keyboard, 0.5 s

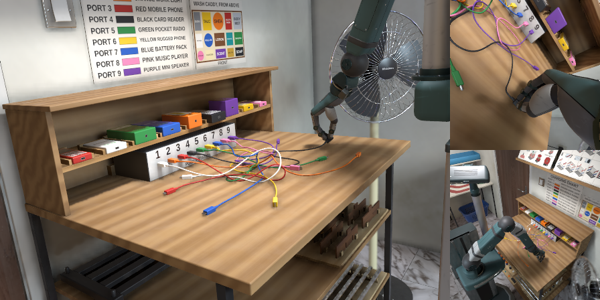R 296 292 1212, 17 98 6, -77 10 63, 0, tips 16 40 123, 23 56 124, 6 55 125. Base. Camera 1117, -2 25 97, 100 8 0

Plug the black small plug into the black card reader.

> d61 r2 s35 k2 q34 l21 x1 thumb 0 1 -1 index 0 -3 -1
